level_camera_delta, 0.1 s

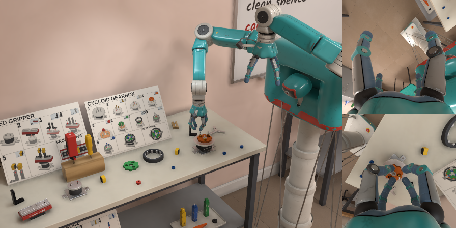R 123 989 1793, 0 100 0, -49 0 87, 26, tips 0 -21 121, 19 0 120, 0 18 120, -18 0 120. L 317 544 1356, 0 100 0, -51 0 86, 126, tips 0 73 123, 73 0 123, 0 -73 123, -73 0 123. Base. Camera 1151, -1 45 89, 100 1 0

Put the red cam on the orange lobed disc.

R501500500500500500510t500496502i507500503m500507503r493500503 L501500500 B502500500
